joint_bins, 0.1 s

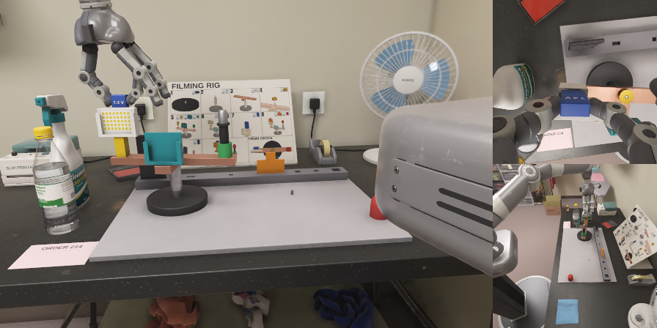R joints -44 67 -55 41 11 97 102, 759 308 261, 13 -11 -99, -49 -87 4, 27, tips 0 -26 175, 30 95 176, 0 24 177, -30 95 176. Torso joints 753. Camera -33 357 330, 87 -39 -30, -42 -91 -2

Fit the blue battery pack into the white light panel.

127 128 128 131 129 126 128 20 128 128 128 128 128 128 128 128 128 128 128 128 128
